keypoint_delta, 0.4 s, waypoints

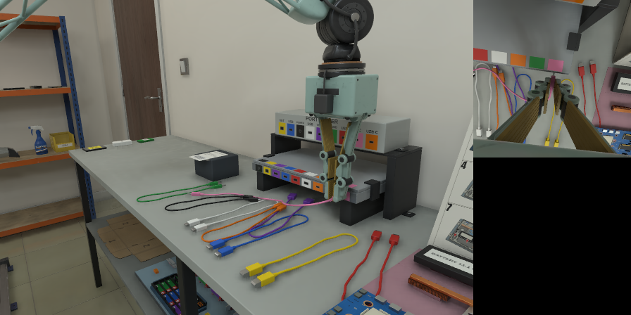R 205 249 665, -1 100 -1, 59 0 -81, 9. Camera 343, -1 25 97, 100 4 0

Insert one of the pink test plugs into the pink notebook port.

R511500508508500495498500508
